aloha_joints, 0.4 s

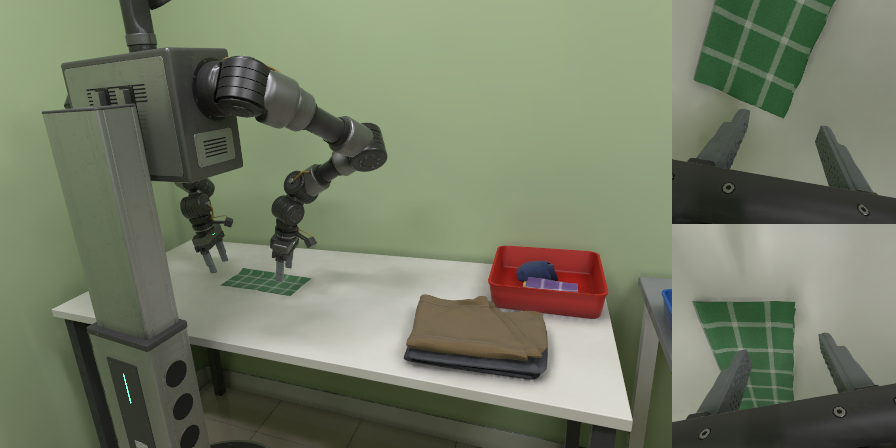R joints 63 22 -118 108 -42 -36 58, 345 -92 82, 7 24 -97, -96 -24 -13, 68. L joints 56 30 -111 115 -54 -49 85, 322 158 82, 14 -12 -98, -97 -23 -11, 67. Torso joints 927. Base. Camera -716 -918 636, 82 49 -30, 49 -87 -8
[0.977, 0.523, -1.932, 2.009, -0.937, -0.855, 1.489, 0.61, 1.100, 0.385, -2.057, 1.888, -0.731, -0.632, 1.004, 0.62, 0.927, 0.000, 0.000, 0.000]

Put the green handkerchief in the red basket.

[0.975, 0.490, -1.869, 1.981, -1.047, -0.802, 1.811, 0.61, 1.185, 0.312, -2.066, 1.772, -0.825, -0.402, 0.811, 0.62, 0.928, 0.000, 0.000, 0.000]
